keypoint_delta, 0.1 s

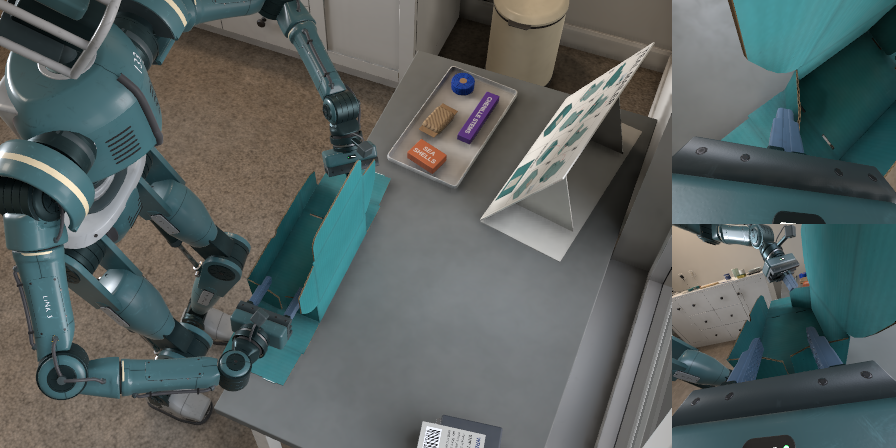R -186 1464 827, 39 16 91, 92 1 -40, 61. L -35 1492 1059, 13 81 -57, -96 -3 -27, 0. Base. Camera 2322, -5 83 56, 100 5 0

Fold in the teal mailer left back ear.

R500507500496503501504505496 L470494474522506512517508522 B500500500
